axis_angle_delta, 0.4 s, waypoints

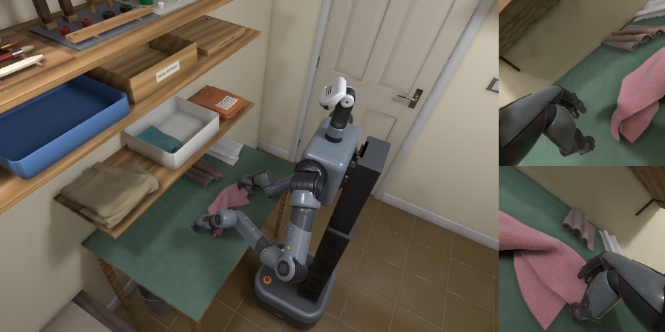R 422 -35 22, 5 -2 -100, 95 -32 6, 48, tips 17 14 124, 27 79 125, 6 79 124, -15 79 121. L 437 322 95, 4 -1 -100, -100 2 -4, 46, tips 17 -15 123, 26 -78 125, 6 -78 125, -15 -78 121. Base. Camera -58 998 1365, 29 -64 -71, -88 -47 7

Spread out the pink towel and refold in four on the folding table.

right position: 0.0 0.0 -0.5; thumb: 0.0 0.0 0.0; index: 0.0 -0.1 0.0; middle: 0.0 0.0 0.0; ring: 0.0 0.0 0.0
left position: 0.0 0.0 0.0; gripper: 4.6; thumb: 0.0 0.0 0.0; index: 0.0 0.0 0.0; middle: 0.0 0.0 0.0; ring: 0.0 0.0 0.0
